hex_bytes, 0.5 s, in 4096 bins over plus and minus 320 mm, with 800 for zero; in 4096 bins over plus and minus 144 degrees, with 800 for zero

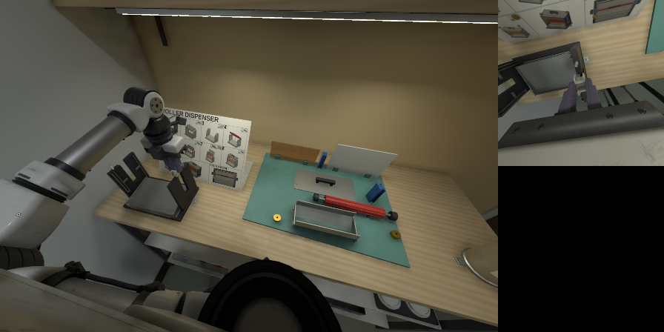R -247 405 382, 0 100 0, 97 0 -24, 18. Base. Head 14 46. Camera 605, 0 72 69, 100 0 0

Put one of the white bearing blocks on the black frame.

801805842800800800FFF800800800800800
